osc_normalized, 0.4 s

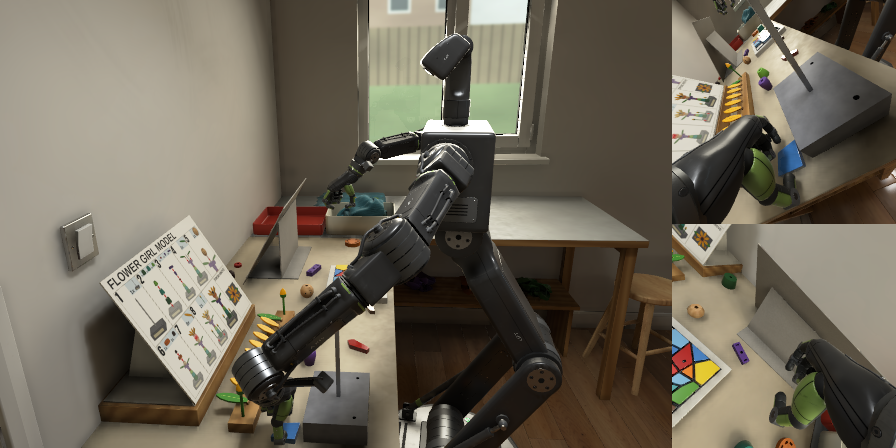R 396 -297 967, 1 0 -100, 95 32 1, 21, tips 16 21 107, 17 72 108, 6 43 74, -10 40 66, -22 39 60. L 309 562 791, 0 0 -100, -15 99 0, 31, tips 16 -15 107, 16 -79 108, 7 -43 74, -10 -41 66, -22 -39 59. Base. Camera 33 1257 1438, 22 -92 -31, -97 -23 -2

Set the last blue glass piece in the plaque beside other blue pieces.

[0.000, 0.000, 0.000, 0.000, 0.000, 0.000, 0.55, 0.000, 0.000, 0.000, 0.000, 0.000, 0.000, 0.000, 0.000, 0.000, 0.000, 0.000, 0.000, 0.000, 0.000, 0.000, 0.001, -0.004, -0.106, -0.001, 0.007, 0.007, 0.35, 0.000, 0.000, 0.000, 0.000, 0.000, 0.000, 0.000, 0.000, 0.000, 0.000, 0.000, 0.000, 0.000, 0.000, 0.000, 0.000, 0.000, 0.000]
